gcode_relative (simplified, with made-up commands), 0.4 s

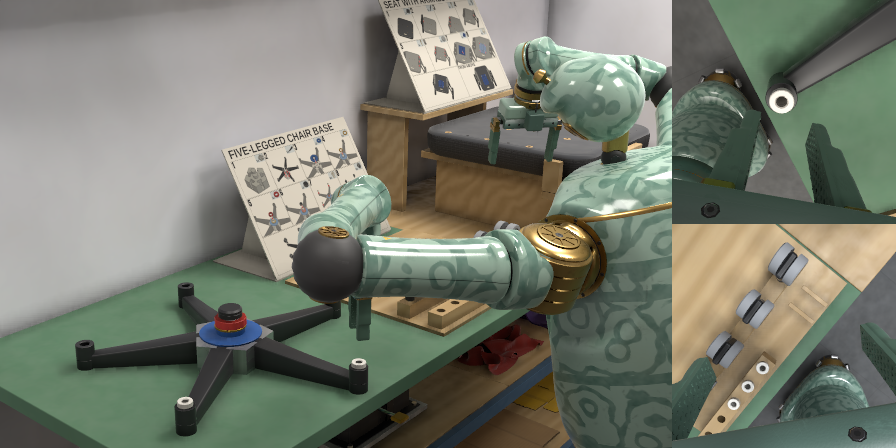R 476 -330 274, 18 -14 -97, -64 -77 0, 110. L 435 253 114, 1 0 -100, 80 -60 1, 36. Base. Camera -410 1340 758, 60 -73 -32, -77 -64 0

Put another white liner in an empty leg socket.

M100 (base) 22.9 20.6 -5.1
